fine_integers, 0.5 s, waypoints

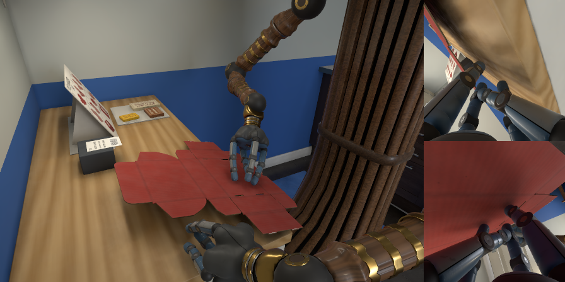R 523 27 880, 51 59 -62, 8 69 72, 0, tips 0 27 161, 30 10 189, -1 35 190, -33 5 190. L 775 223 895, 17 -85 -50, -23 46 -86, 0, tips 0 -27 161, 32 -5 190, -1 -35 190, -24 -3 188. Base. Camera 951 608 1382, -41 -79 -46, -89 46 1
52272,2662,88033,3826,24532,10151,0,0,2712,16099,2959,955,18851,-87,3548,19005,-3292,479,18979,77508,22322,89501,-4398,26561,-15629,0,0,-2707,16095,3204,-485,19003,-102,-3524,18984,-2432,-334,18829,0,0,0

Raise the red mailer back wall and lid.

52457,2588,87517,3693,24259,9913,0,0,2833,15989,3645,-413,19002,-86,3300,18997,-3036,-160,18879,77542,14222,89724,-3729,26200,-16839,0,0,-2918,15913,3198,-484,19003,-102,-3294,18900,-3220,-333,18943,3,0,-1
